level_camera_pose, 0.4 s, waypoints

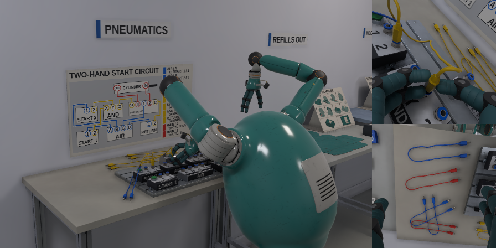R 335 379 1934, 0 100 0, -66 0 -75, 126, tips 0 -75 146, 12 74 147, -12 74 147. L -59 563 1695, -84 51 20, 1 -36 93, 8, tips 0 11 126, 12 -12 130, -12 -18 129. Base. Camera 1489, 0 24 97, 100 -2 0
R584595734500600500434500425126t500500500i500500500m500500500 L485641674416551520501464593008t500500500i500500500m500500500 B500500500

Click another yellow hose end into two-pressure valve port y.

L485645675417551521502464593000t500486491i500515491m500515493
